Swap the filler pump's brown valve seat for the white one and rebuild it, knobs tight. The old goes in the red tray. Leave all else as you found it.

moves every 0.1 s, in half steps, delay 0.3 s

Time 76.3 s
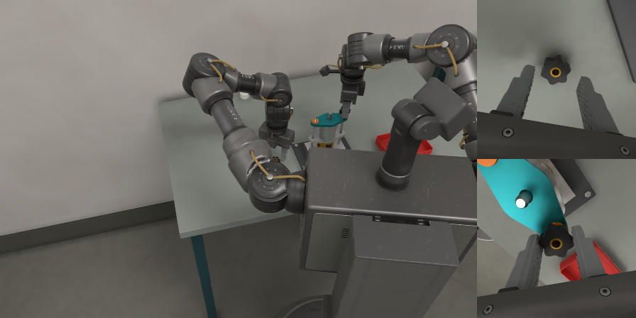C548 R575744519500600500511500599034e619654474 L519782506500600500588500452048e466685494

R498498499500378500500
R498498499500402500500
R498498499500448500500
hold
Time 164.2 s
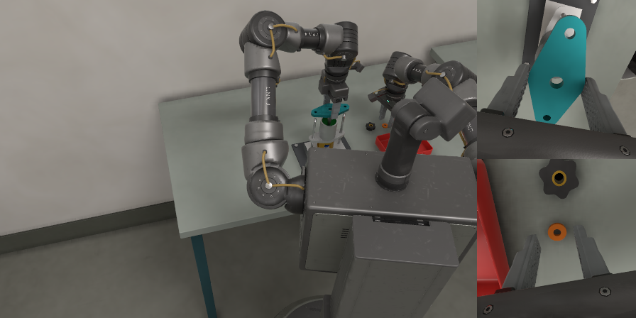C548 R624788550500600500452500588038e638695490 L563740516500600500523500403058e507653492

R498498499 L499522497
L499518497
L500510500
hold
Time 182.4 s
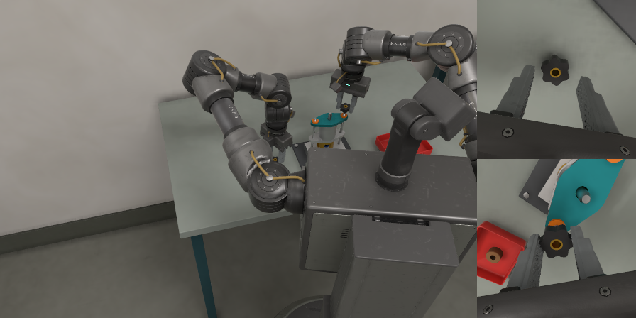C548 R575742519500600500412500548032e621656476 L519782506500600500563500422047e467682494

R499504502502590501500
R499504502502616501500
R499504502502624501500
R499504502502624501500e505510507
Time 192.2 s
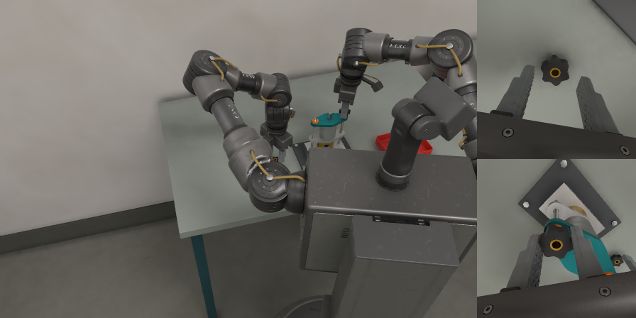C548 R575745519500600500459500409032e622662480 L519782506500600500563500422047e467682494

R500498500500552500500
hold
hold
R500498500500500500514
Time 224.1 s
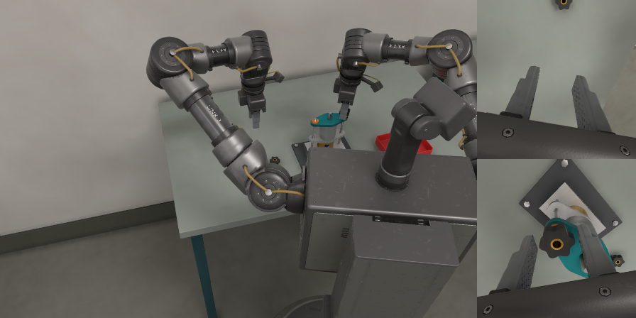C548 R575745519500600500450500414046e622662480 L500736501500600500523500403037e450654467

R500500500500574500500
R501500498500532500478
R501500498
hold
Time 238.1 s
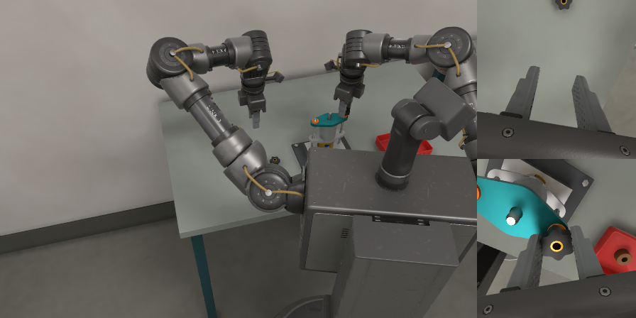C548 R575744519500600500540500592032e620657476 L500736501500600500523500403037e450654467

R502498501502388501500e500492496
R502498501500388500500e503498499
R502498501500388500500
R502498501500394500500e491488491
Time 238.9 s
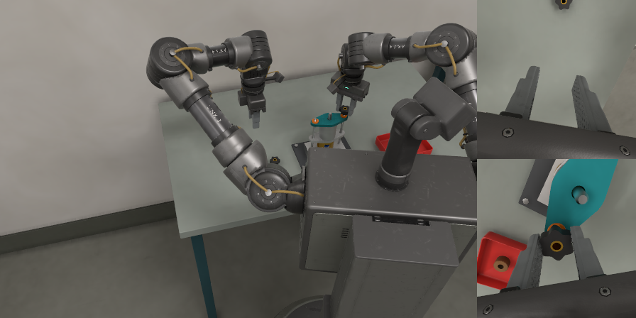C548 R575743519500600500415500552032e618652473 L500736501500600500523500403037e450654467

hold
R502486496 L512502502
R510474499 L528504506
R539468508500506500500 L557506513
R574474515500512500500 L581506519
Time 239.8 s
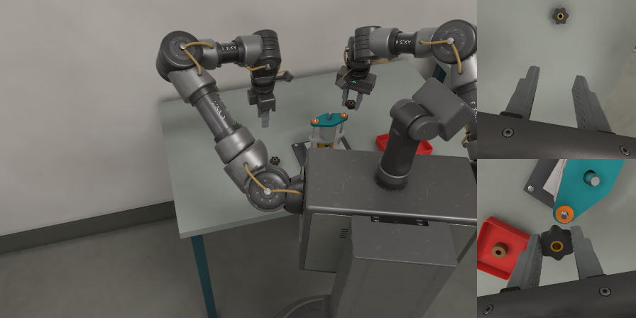C548 R584738521500600500415500553032e627647471 L513737504500600500523500403037e463652477

R622504527500518500500 L612510524e603504540
R608504522501516498500 L598510521e592506532
R577502517501512498500 L571506516
R549500511501508498500 L543504509
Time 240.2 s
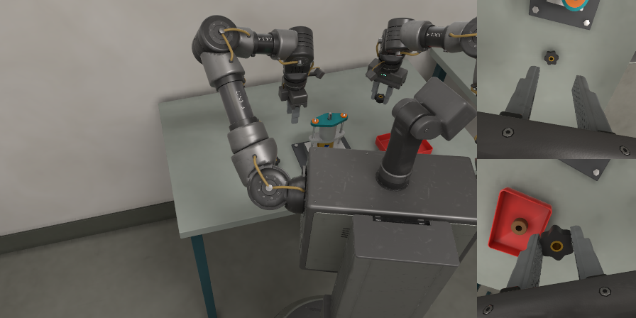C548 R607738526500600500422500562032e639647472 L534739509500600500523500403037e480651485

R520500504 L519500503
hold
R498498499
hold
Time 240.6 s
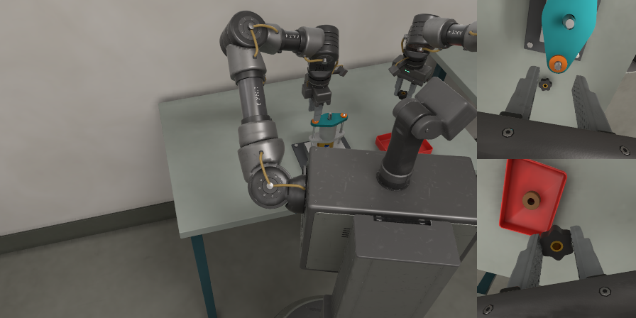C548 R625739531500600500428500569032e649648472 L550741513500600500523500403037e495652490

hold
L512500502
L527500505
L555500512
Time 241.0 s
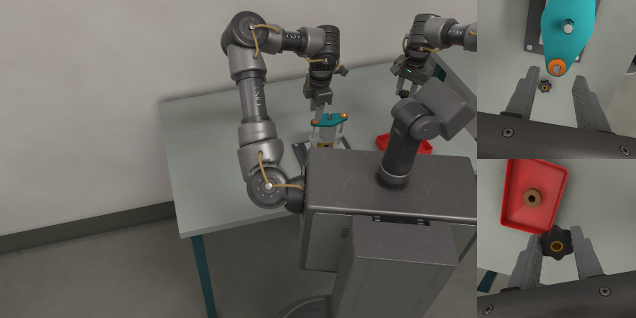C548 R624738530500600500428500569032e649648472 L550740513500600500523500403037e495652490

L579500518
L593500521
L592504520e592508502
L565514515
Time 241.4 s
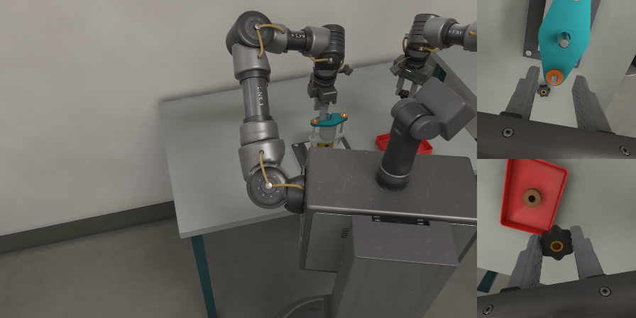C548 R624738530500600500428500569032e649648472 L558740515500600500523500403037e505653491

L538526509
L514532503
L504530502
L500520500
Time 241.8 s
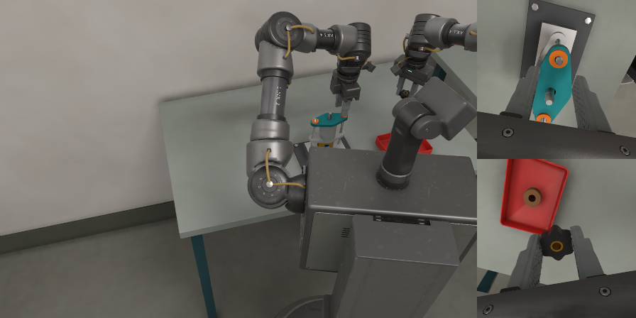C548 R625739531500600500428500569032e649648472 L573742518500600500523500403037e518654492

hold
hold
hold
L500498500500500500475
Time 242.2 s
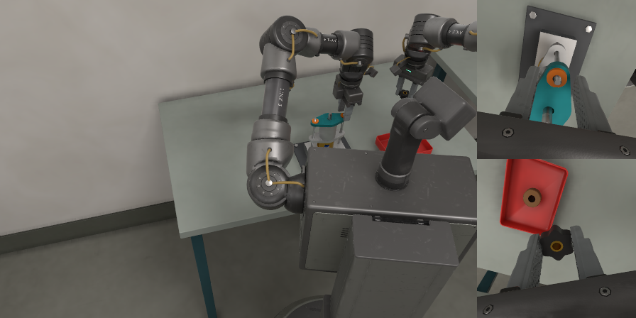C548 R624738531500600500428500569032e649648472 L575747519500600500523500403037e520658494

hold
hold
hold
hold
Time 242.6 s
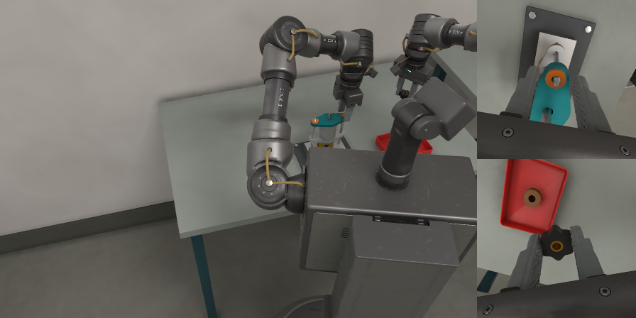C548 R624738531500600500428500569032e649648472 L575747519500600500523500403034e520658494

hold
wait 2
L500502500
hold
hold
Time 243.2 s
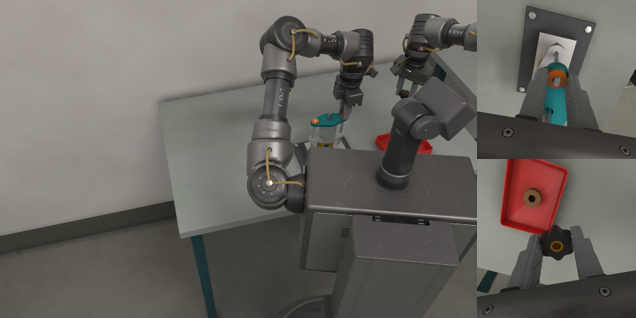C548 R625738531500600500428500569032e649648472 L575747519500600500523500403020e520658494

L500502500500500500517
hold
hold
hold
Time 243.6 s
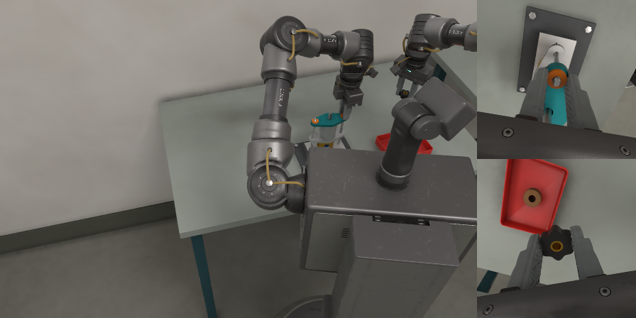C548 R625738530500600500428500569032e649648472 L575747519500600500523500403020e520658494

hold
hold
R502500501 L498484499
L498466499
L498442499
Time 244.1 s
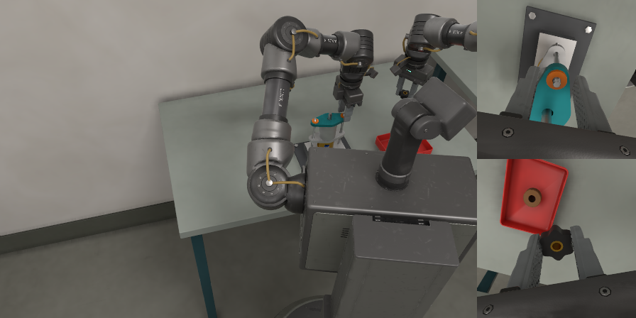C548 R625738530500600500428500569032e649648472 L575748519500600500523500403037e520658494

R498496499 L490432497500498500510
R496484498 L462440491500490500500
R490474497500498500500 L425462482500482500500e426470485
R461474492500494500500 L394496477500476500500e395486493
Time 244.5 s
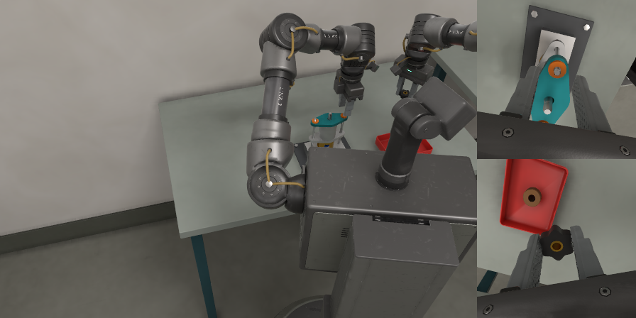C548 R625738531500600500428500569032e649648472 L574738519500600500523500403037e519653491

R427484483500490500500 L377524475500474500500e380506499
R394500477500484500500 L381556476498474499500e384530508
R378514473500482500500 L392580478498476499500
R370522471500480500500 L408600480499480502500
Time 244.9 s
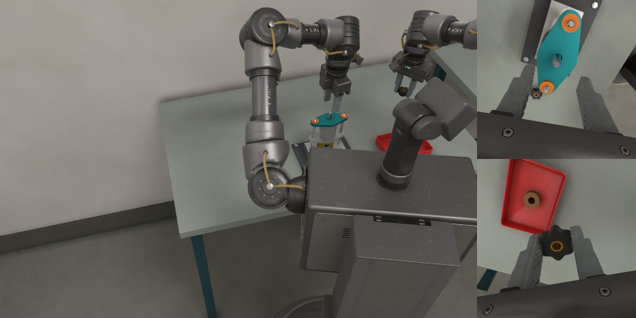C548 R620734530500600500426500567032e647646470 L559734515500600501536501407047e506649489

R371524469499480502500 L419610481499482502500
R379522471499482502500 L425614482499482502500
R393520476499484502500 L427614483500482500500e443574512
R421514482500488500500 L433608484500484500500e448570508
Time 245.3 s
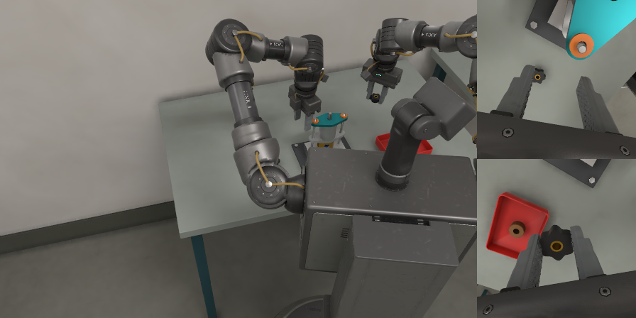C548 R596737524500600500418500557032e634646471 L538751511500600500550500413047e485658491

R448510488500492500500 L438598485500486500500e452566504
R478504495 L456572490500490500500
R495502497 L472546494500494500500
L488520498
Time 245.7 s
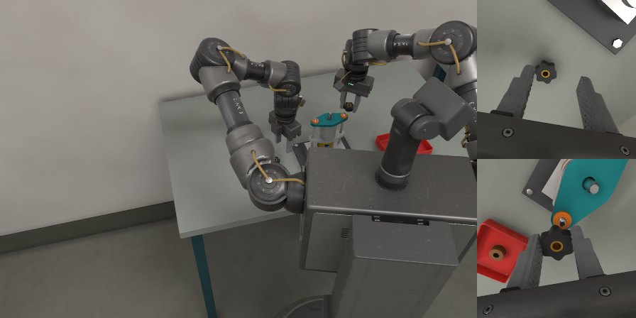C548 R576741519500600500412500548032e618650471 L522776507500600500561500420047e471676494

L496506498
hold
hold
hold
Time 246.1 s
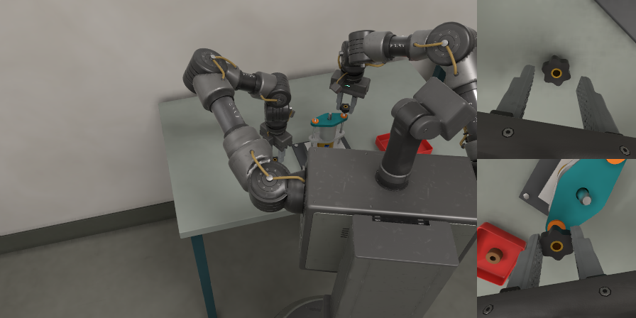C548 R575741519500600500412500548032e618650472 L518782506500600500563500422047e467681494

R500506500
R500512500
R500518500
R500516500500508500500
R500512500500546500500 L500500500
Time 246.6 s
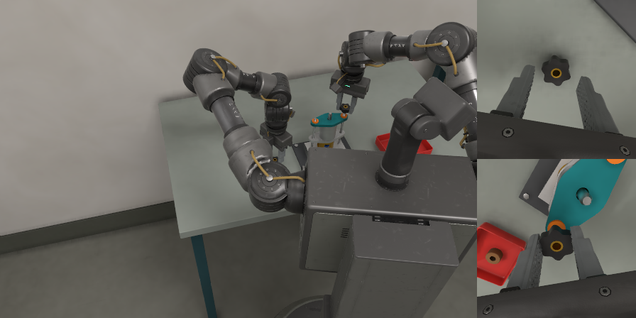C548 R575742519500600500412500548032e618650472 L518782506500600500563500422047e468681494

R499506502500590500500
R499504502500616500500
R499504502500622500500
R499504502500622500500
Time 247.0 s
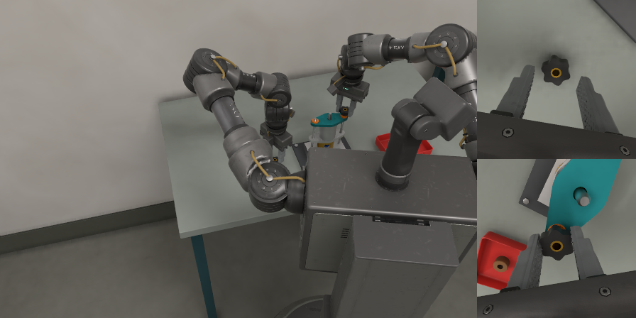C548 R575744519500600500430500571032e619654474 L519782506500600500563500422047e468681494

R501504503500624500500
R501504503500624500500
R501504503500622500500
R502504501500622500500e507516508
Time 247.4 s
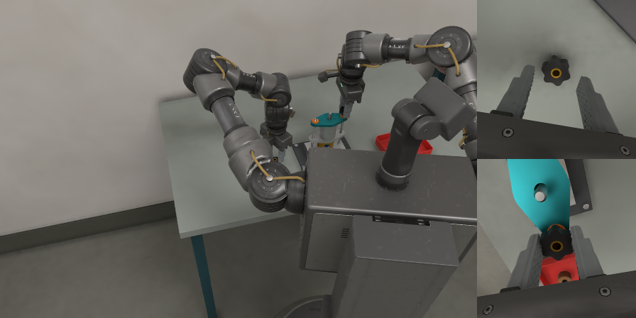C548 R575744519500600500497500600032e620657477 L519782506500600500563500422047e468681494

R502504501500622500500e504504502
R502504501500624500500e500498500
R502504501500624500500e502502501
R502504501500624500500e501504503
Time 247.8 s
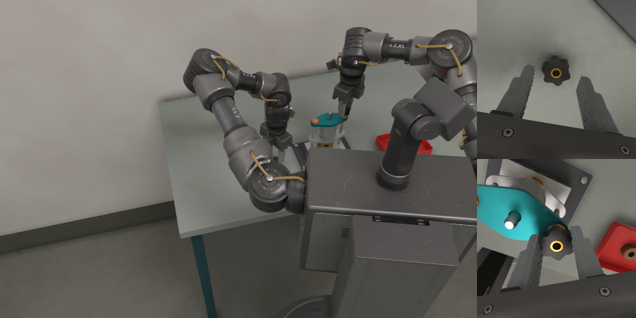C548 R575744519500600500572500569032e622662480 L519782506500600500563500422047e468681494

R502504501500622500500e502502501
R500504500500624500500e502500501
R500504500500622500500e501504503
R500504500500624500500e499502502
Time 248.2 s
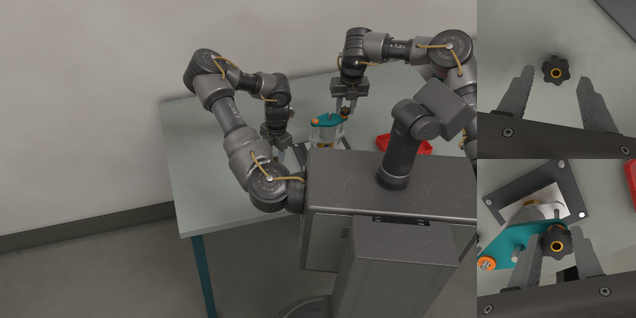C548 R575744519500600500598500481032e623662480 L518782506500600500563500422047e468681494

R500504500500624500500e500502500
R500504500500622500500e501504503
R500504500500622500500e499502502
R500504500500624500500e500498500
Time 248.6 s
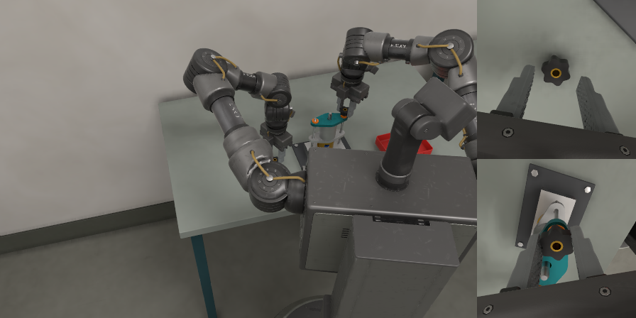C548 R575744519500600500560500420032e623662480 L519782506500600500563500422047e468681494

R500504500500622500500e498498499
R500504500500624500500e500502500
R498504499500624500500e499504502
R498504499500624500500e501506503
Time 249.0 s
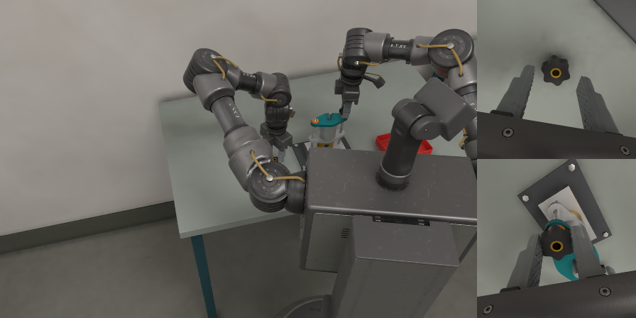C548 R575744519500600500480500402032e623662480 L519782506500600500563500422047e468681494

R499504502500616500500e501506503
R499504502500578500500
hold
hold
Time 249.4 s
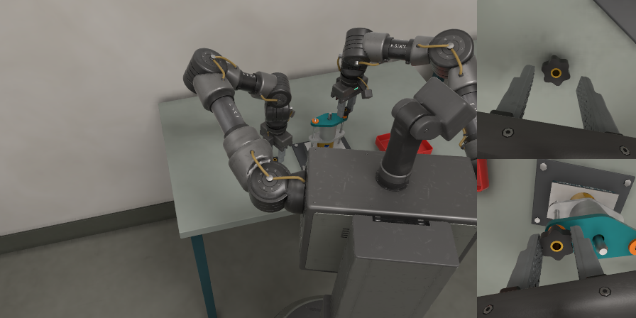C548 R575744519500600500413500450032e623662480 L519782506500600500563500422047e468681494

hold
R499504502500500500514
hold
hold
hold
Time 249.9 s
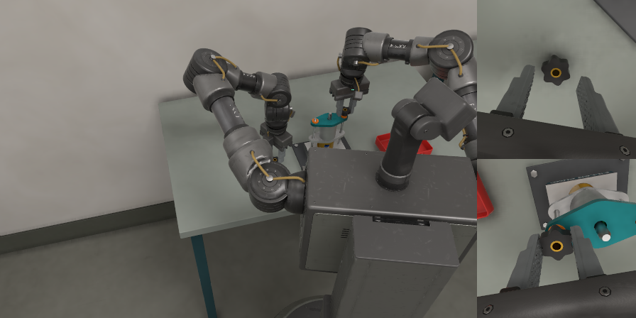C548 R575744519500600500404500471032e623663480 L519782506500600500563500422047e468681494

R501498498500476500500
R501498498500430500500
R501498498500394500500e494474485
R500500500500378500500
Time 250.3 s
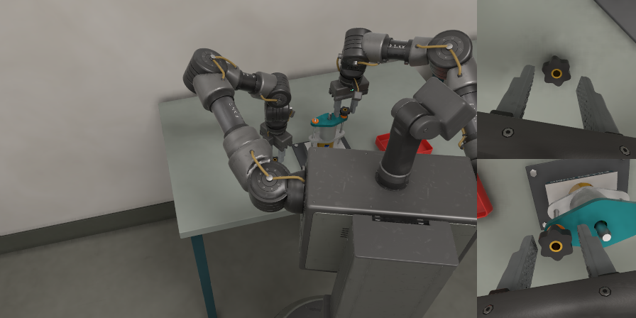C548 R575745519500600500406500467046e623663480 L518782506500600500563500422047e468681494

R500498500500378500500
R500498500500380500500e489472483
R500498500500380500500
R500500500500380500500
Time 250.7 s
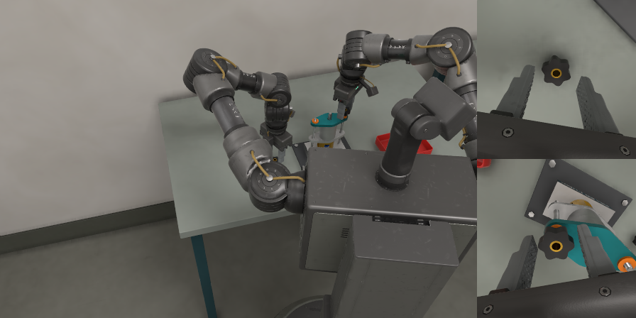C548 R575745519500600500457500410046e621658477 L518782506500600500563500422047e468681494

R501500498500378500500e498494495
R502498501500378500500e504502500
R502500501500380500500
R499500502500378500500e498498499
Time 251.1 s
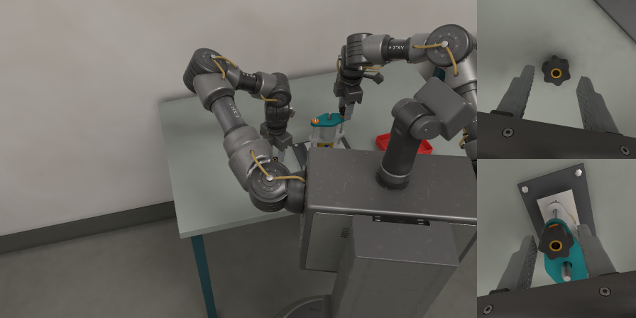C548 R575745519500600500538500408046e619654474 L518782506500600500563500422047e468681494

R498498499500376500500e502500501
R498498499500380500500e504504505
R502500501500378500500e503500499
R502500501500378500500e501500498
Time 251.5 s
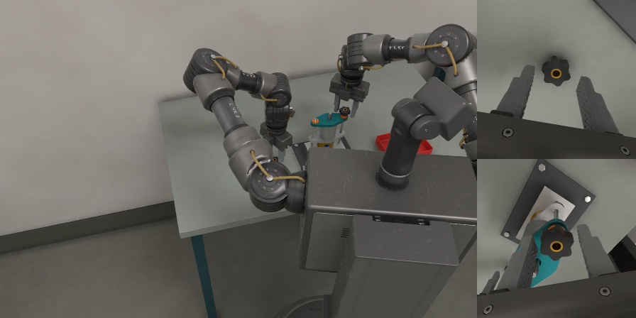C548 R575745519500600500591500458046e619654474 L519782506500600500563500422047e468681494

R500500500500376500500e501498498
R498498499500378500500e500498500
R500498500500378500500e500498500
R502500501500378500500e500502500
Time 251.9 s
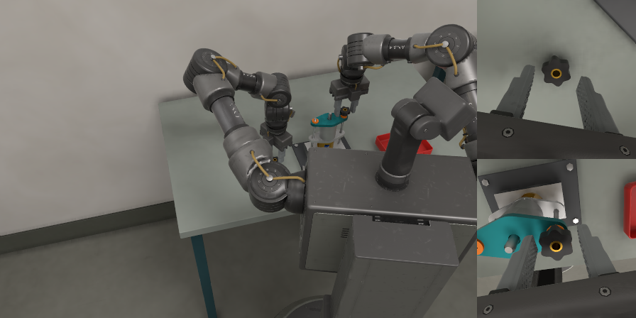C548 R575745519500600500587500549046e619654474 L519782506500600500563500422047e468681494

R502500501500378500500e500502500
R501500498500378500500e499502502
R501498498500378500500e498498499
R500500500500378500500e498498499
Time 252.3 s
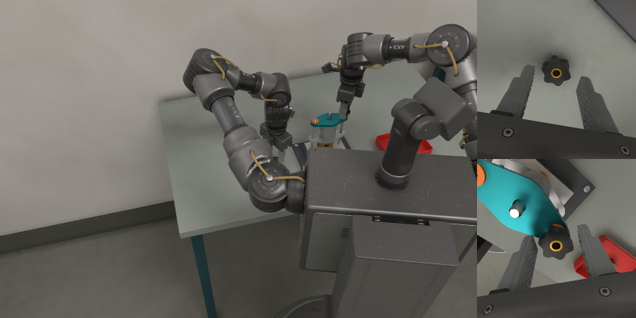C548 R575745519500600500521500598046e619654474 L518782506500600500563500422047e468681494

R500498500500378500500e498498499
R500498500500380500500
R500500500500402500500
R500500500500448500500
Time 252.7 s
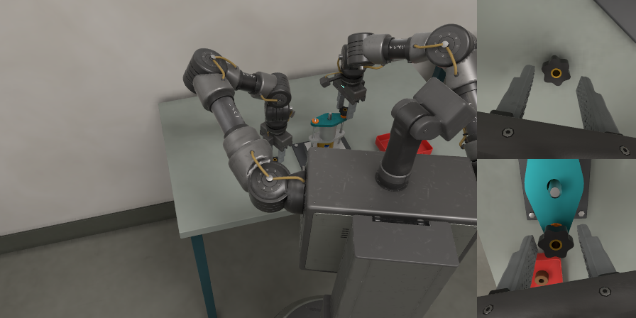C548 R575744519500600500450500587046e619654474 L518782506500600500563500422047e468681494

R499500497500484500477
hold
R500500500
hold
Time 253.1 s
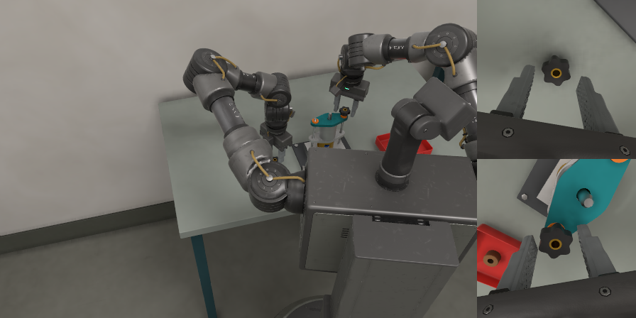C548 R575744519500600500412500548046e618652473 L518782506500600500563500422047e468681494

hold
hold
R500500500500526500500
R500500500500570500500
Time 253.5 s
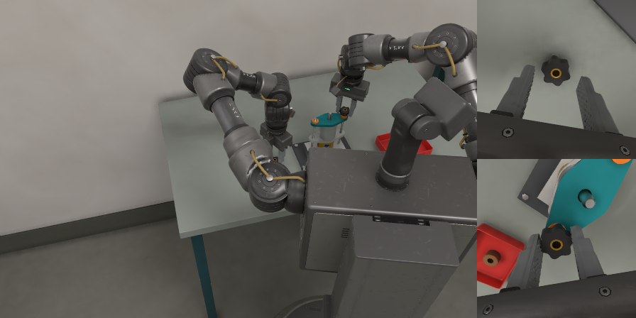C548 R575744519500600500412500548032e618652473 L519782506500600500563500422047e468681494

R499500502500608500500
R499500502500622500500
R499500502500622500500
R499500502500622500500
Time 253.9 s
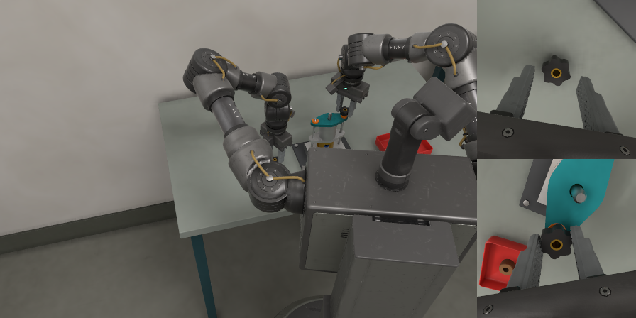C548 R575744519500600500438500579032e619654474 L519782506500600500563500422047e468681494

R499500502500622500500
R499500502500622500500
R499500502500622500500e508520511
R499500502500622500500e504510505
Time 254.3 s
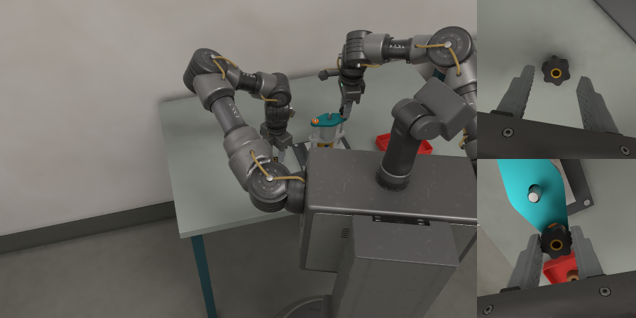C548 R575744519500600500518500598032e621659478 L519782506500600500563500422047e468681494

R499500502500624500500e504504502
R499500502500624500500e502502501
R499500502500622500500e500500500
R499500502500622500500e500500500
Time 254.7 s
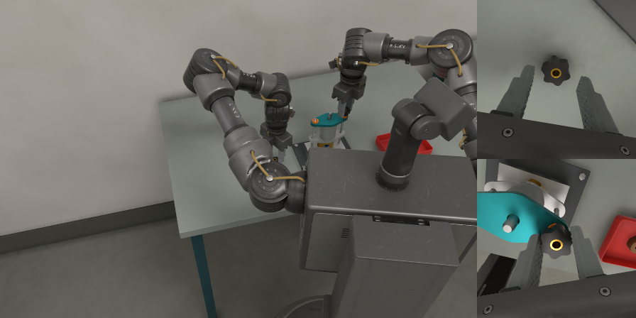C548 R575744519500600500586500552032e622662480 L518782506500600500563500422047e468681494

R499500502500622500500e500500500
R499500502500622500500e498500499
R499500502500624500500e499498497
R499500502500622500500e498498499
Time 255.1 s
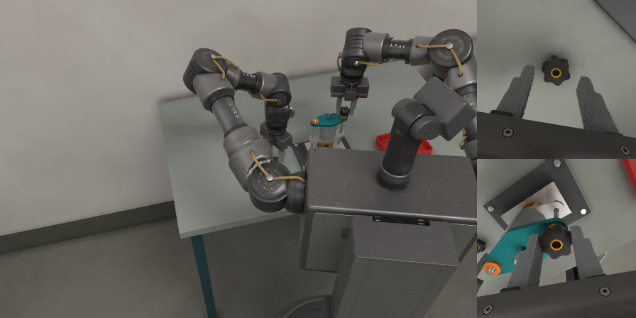C548 R575744519500600500598500481032e622662480 L518782506500600500563500422047e468681494

R499500502500622500500e500500500
R499500502500622500500e500500500
R499500502500622500500e500500500
R499500502500624500500e500502500
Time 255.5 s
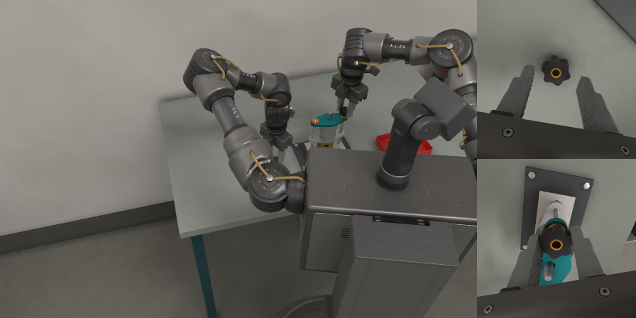C548 R575745519500600500551500414032e622662480 L519782506500600500563500422047e468681494

R500500500500624500500e500502500
R500500500500622500500e500500500
R500500500500622500500e500500500
R500500500500622500500e499502502
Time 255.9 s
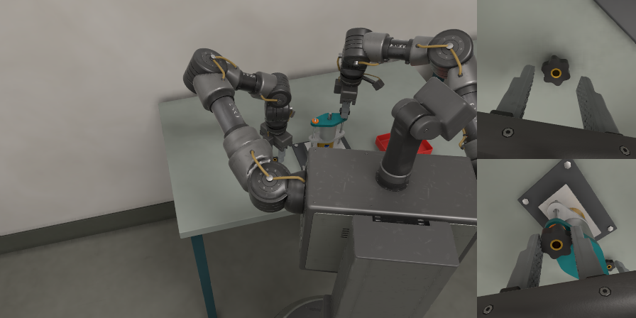C548 R575745519500600500469500405032e622662480 L519782506500600500563500422047e468681494

R500500500500596500500
R500500500500552500500
hold
hold
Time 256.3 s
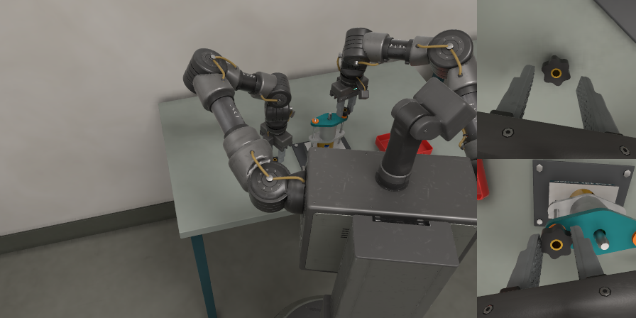C548 R575745519500600500409500459032e623662480 L518782506500600500563500422047e468681494

R500500500500500500500
R500500500500500500514
hold
hold
hold
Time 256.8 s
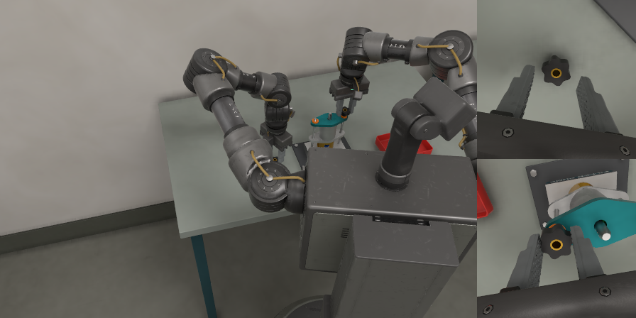C548 R575745519500600500404500472032e623663480 L518782506500600500563500422047e468681494

R500500500500492500500
R500500500500454500500
R500498500500410500500e493476487
R500498500500384500500
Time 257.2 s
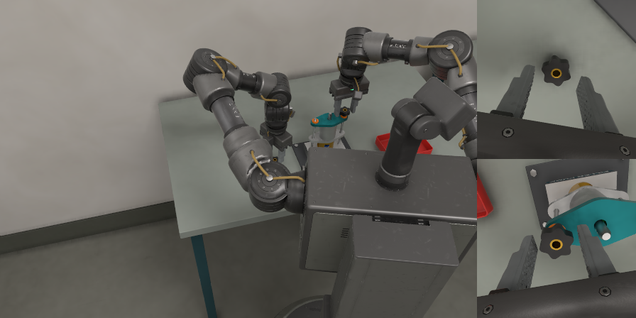C548 R575745519500600500404500471046e623663480 L518782506500600500563500422047e468681494

R501500498500380500500
R500500500500378500500e490472481
R502500501500378500500
R500498500500378500500
